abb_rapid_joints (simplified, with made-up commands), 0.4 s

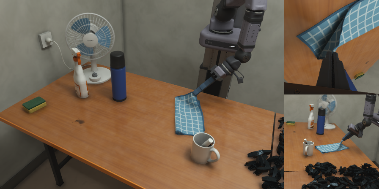R joints -34 48 132 -89 45 45, 397 -4 83, 38 -59 -71, 87 -3 49, 2. Torso joints 842. Camera 1369 213 707, -73 -40 -56, -48 88 1
MoveAbsJ [-34.0,47.8,131.9,-89.0,44.6,44.5], v10, fine, tool0;
g_MoveTo 2.2;
Set_torso [842.0];

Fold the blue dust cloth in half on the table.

MoveAbsJ [-36.9,51.3,131.8,-89.4,44.5,49.2], v50, fine, tool0;
g_MoveTo 3.4;
